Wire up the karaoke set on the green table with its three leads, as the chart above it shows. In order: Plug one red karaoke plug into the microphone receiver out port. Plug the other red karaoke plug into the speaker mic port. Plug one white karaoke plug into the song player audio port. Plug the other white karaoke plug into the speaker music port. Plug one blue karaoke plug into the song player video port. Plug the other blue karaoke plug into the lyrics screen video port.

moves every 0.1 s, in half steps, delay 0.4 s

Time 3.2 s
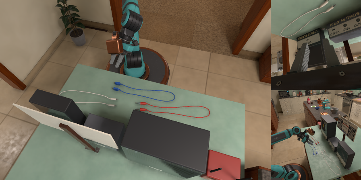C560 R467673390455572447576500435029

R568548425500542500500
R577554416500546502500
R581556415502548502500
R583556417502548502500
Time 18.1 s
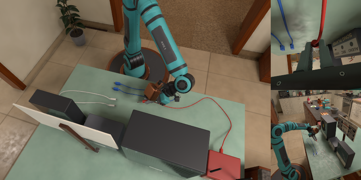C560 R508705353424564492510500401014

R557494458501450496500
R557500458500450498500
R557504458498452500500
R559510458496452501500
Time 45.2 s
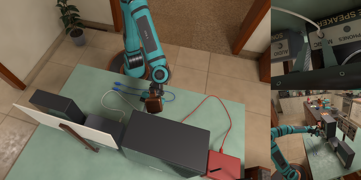C560 R505699326463562431588500453024

R453502570505548497500
R453504570503548496500
R453506570502548498500
R453506572502548498500
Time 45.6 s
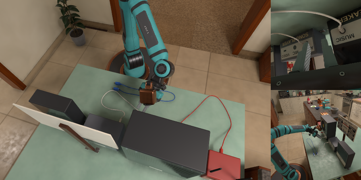C560 R499697338449566445573500432024

R455508572502548498500
R457508572502548498500
R457510572502550498500
R457510572502550500500
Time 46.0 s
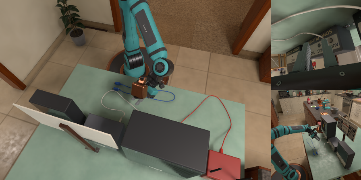C560 R491698350438569462552499415024

R457510570500548500500
R457512570500548500500
R456518568500548500500
R456530566502546500500
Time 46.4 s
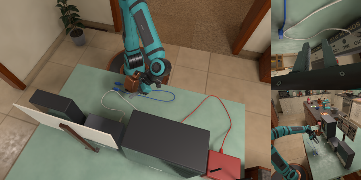C560 R484700361431570480527500404024

R460540553502540500500
R466546537500530500500
R477540521500518500500
R488526510
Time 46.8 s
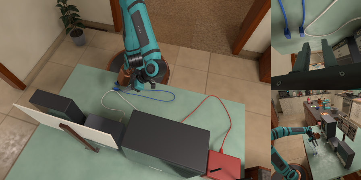C560 R477702373429570499500499400024

hold
R498500502500502500500
hold
hold
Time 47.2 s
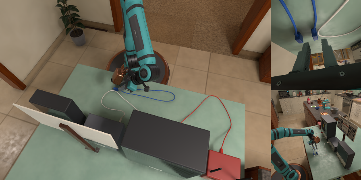C560 R471710380430570514480500402024

hold
hold
R483504506499500496500
R464512509499502492500
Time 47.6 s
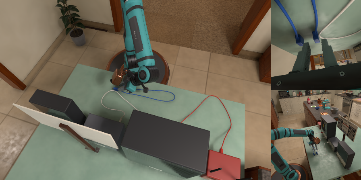C560 R470711380430570515479500402024

R456518512498504490500
R462520509
R477514507
hold
hold
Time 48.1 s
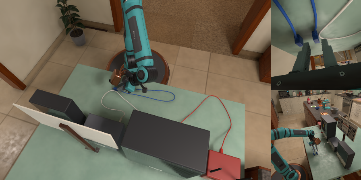C560 R468711380432572515479500402024

R500498502500500500485
hold
hold
hold
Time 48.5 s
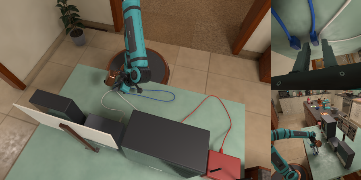C560 R463714381434574515477500403024

R500498500502500498500
R500498498515500496500
R499496496529500492500
R499498494542500490500
R497498491548500489500
